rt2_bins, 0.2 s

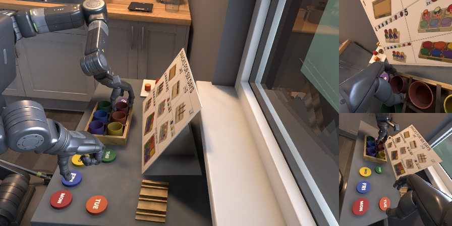R 442 -346 141, 0 0 -100, 64 77 0, 62, tips 15 8 124, 24 85 126, 6 85 126, -10 40 66, -21 39 59. L 498 71 52, -2 -3 -100, -74 -67 4, 50, tips 15 -12 124, 24 -77 126, 6 -78 126, -10 -42 56, -22 -42 51. Base. Camera 597 -821 641, 8 82 -56, 100 -5 8

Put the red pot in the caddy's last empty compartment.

0 128 128 128 128 128 128 91 128 128 128 128 128 128 128 128 128 128 128 128 128 128 128 128 128 138 128 128 127 88 128 131 128 128 122 128 128 123 128 128 128 131 128 129 130 128 128 128
